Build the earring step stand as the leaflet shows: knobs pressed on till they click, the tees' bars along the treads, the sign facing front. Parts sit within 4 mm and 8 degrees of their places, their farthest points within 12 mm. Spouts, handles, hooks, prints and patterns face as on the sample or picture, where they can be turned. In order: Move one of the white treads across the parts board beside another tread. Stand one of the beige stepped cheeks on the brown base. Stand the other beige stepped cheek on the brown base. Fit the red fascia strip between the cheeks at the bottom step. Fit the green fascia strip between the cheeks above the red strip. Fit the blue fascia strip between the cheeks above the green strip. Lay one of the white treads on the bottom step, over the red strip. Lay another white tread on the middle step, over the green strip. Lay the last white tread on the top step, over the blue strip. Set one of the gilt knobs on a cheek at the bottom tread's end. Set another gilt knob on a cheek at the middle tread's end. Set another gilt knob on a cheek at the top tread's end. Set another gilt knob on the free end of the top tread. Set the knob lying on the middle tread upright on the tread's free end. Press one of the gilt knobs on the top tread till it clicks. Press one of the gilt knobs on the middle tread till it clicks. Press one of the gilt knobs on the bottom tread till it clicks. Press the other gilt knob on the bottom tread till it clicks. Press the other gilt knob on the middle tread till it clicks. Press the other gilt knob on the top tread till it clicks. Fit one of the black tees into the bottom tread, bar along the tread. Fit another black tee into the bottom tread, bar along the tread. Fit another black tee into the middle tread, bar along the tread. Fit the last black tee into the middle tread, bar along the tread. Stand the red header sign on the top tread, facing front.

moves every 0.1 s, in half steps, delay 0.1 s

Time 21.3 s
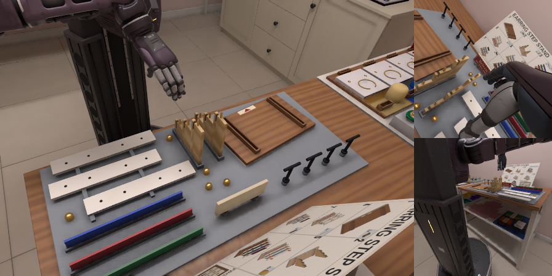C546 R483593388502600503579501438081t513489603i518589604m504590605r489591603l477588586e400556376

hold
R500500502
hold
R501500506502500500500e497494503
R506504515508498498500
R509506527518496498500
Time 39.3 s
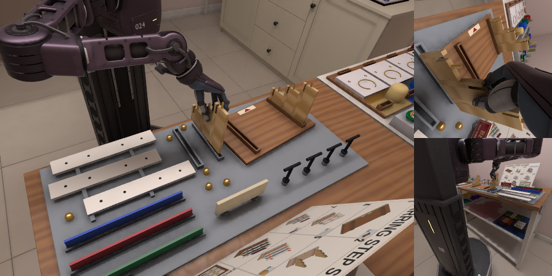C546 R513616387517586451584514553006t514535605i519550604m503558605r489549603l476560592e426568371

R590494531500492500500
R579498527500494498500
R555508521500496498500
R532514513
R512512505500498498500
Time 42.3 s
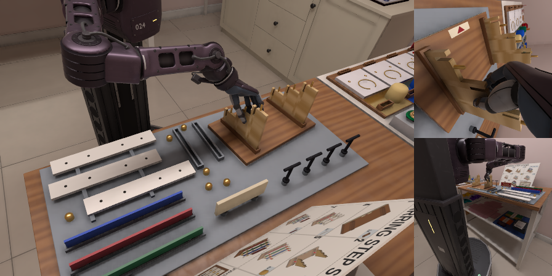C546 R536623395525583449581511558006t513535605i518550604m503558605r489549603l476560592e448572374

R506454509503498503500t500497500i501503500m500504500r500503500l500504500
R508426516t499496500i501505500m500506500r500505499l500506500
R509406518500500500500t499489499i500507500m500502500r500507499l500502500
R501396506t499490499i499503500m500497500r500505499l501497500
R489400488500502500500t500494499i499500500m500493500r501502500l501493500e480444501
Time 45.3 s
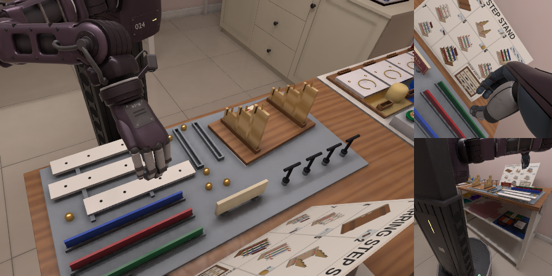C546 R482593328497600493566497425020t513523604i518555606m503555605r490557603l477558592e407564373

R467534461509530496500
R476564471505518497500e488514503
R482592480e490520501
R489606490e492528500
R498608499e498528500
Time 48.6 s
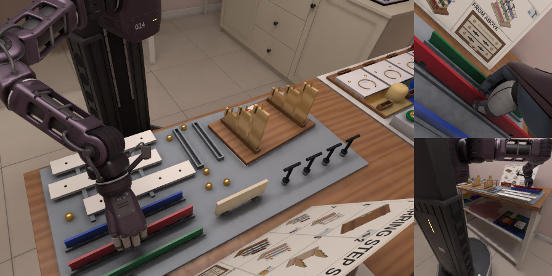C546 R475636318500600500549500413002t512532604i518546605m503546605r489547602l477558592e407576373

R545430571t499501500i500501500m501502500r501501501
R553434579500498500500i500501501
R556442583500496500500t499502500m502503500
R557444587t500503500m501500500
R557446589500496500500t501504500i500498499m500499500e538470495
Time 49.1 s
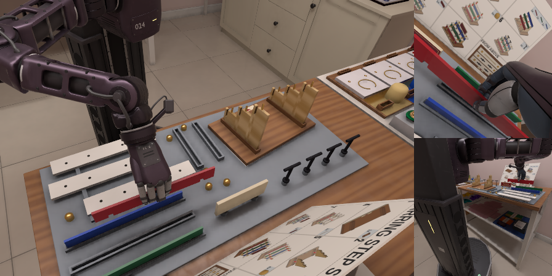C546 R486619335500600499550499413004t511532604i518548606m504548605r490547602l477558592e408571372

R557448589i499497499e544460495
R559450588500496502500i499496498m499499500e551448497
R557454589502496501500t501503499i499495498m499498500e556440502
R557452589t501502498i500494498m499497500e562430509
R557452589500498500500t501502496e568422518
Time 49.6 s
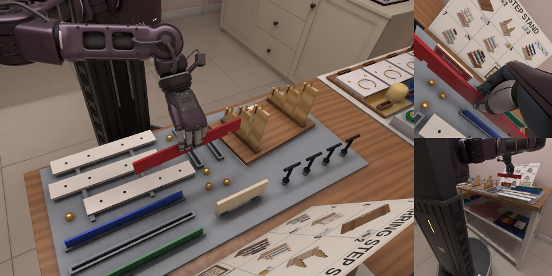C546 R502606358500600499553500415002t511532605i517547605m503548605r490547602l477558592e421560372

R560454590500496500500t501503496i501496499m499497499e571416527
R560456592t501504496i501498499m500498498e574414539
R560458592500498500500e575412551
R560462592500496500500e576414563
R561468594e574430566
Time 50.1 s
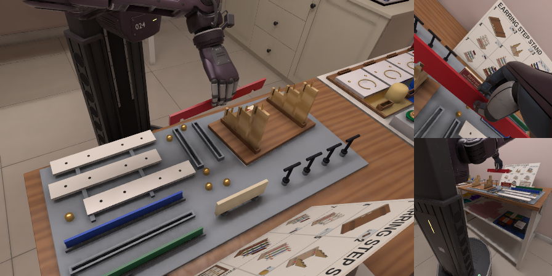C546 R517594382500600499555500416002t512531602i518545605m503545605r490547602l477558592e441538380

R561476596500496500500e575446570
R561486596e576460572
R563498595500496500500e577478567
R561518594502496500500e578502557
R557540589502496500500e577518551
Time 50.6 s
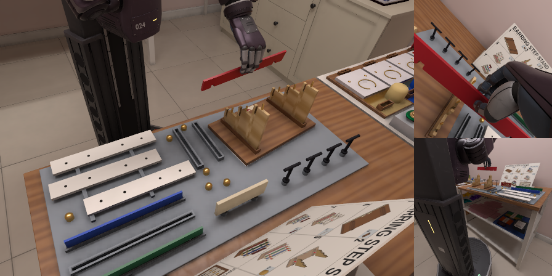C546 R534589406499600499557500418002t512531602i519545605m503546604r490547602l477558592e461524399

R548564575500496500500e573532543
R538586559500496500500
R524596537500496498500
R514596523500496498500
R505576511
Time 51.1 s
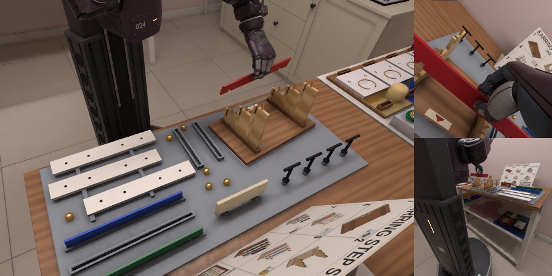C546 R545608424499600499560500420002t512531602i519545605m503546604r490547602l477558592e480534409

R499552504
R499526502
hold
hold
hold
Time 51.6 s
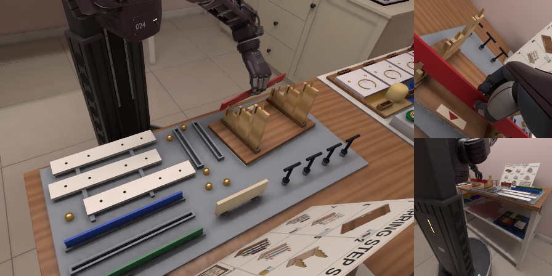C546 R546620425499600499561500421002t512531602i519545605m503546604r490547602l477558592e485541409

hold
hold
R498498500
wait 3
R499500502495500497500
R499502502488500495500
R497504505483500492500e511510510
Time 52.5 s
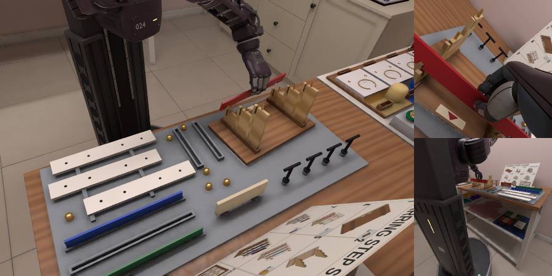C546 R546620425500600498561499420002t512531602i519545605m503546604r490547602l477558592e485541409

R498506507481502490500e514522505
R499506504481502490500e515528502
R499506504481502490500e516526506
R497506505483502492500
R497504505486502493500
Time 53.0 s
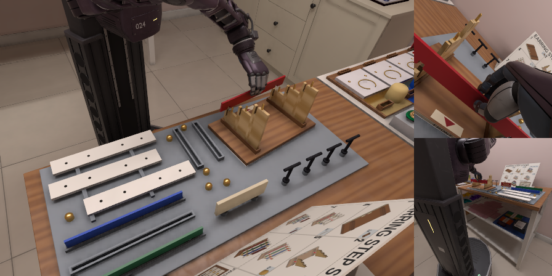C546 R546621425508598482559481421002t512531602i519545605m503546604r490547602l477558592e488546411

R499502502491500496500e508500516
R499502502
R500508502
R500516502500500502500
R500526502499500502500
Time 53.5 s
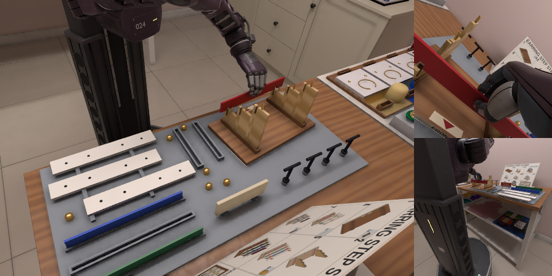C546 R546623425511596476558474423002t512531602i519545605m503546604r490547602l477558592e490547414

R500530502497500503500
R500526502497500503500
R499518502
R499508502
R501502504
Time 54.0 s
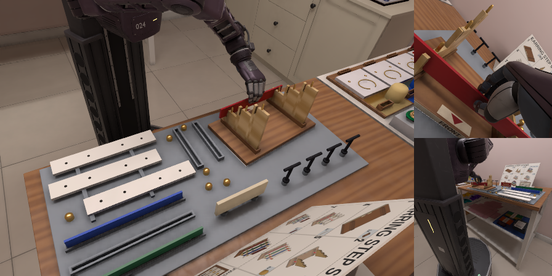C546 R546629425509596474558474423002t512531602i519545605m503546604r490547602l477558592e492552415

R501500504
R499502502
R498510500503500497500
R498514500503500495500
R498510500
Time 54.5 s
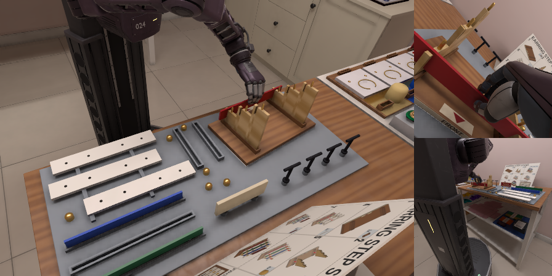C546 R546631425509596475558474423002t512531602i519545605m503546604r490547602l477558592e492553415

hold
R499500502502500500500
hold
hold
R500498502t500503499i499501500m500501500
